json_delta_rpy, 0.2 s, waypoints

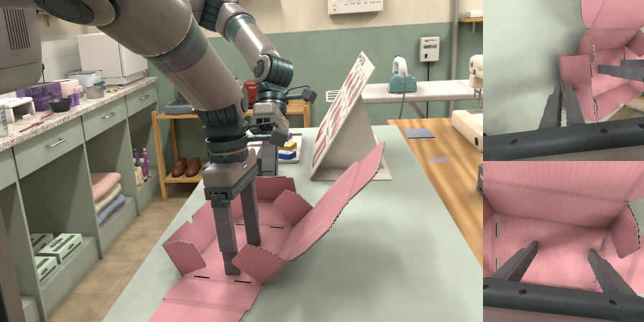R 556 -43 15, 7 -1 -100, -9 -100 0, 99. L 563 165 52, 2 -52 -85, -7 -85 52, 8. Base. Camera 763 -778 406, -25 92 -29, 97 24 -7

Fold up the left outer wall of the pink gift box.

{"right": {"position": {"x": -1.1, "y": -0.1, "z": -15.2}, "rotation": {"roll": 0.0, "pitch": -0.2, "yaw": -0.1}}, "left": {"position": {"x": -0.8, "y": -18.1, "z": 11.6}, "rotation": {"roll": -0.8, "pitch": -0.5, "yaw": 0.3}, "grip": 0.14}, "base": {"forward": 0.0, "left": 0.2, "turn_left": 0.1}}
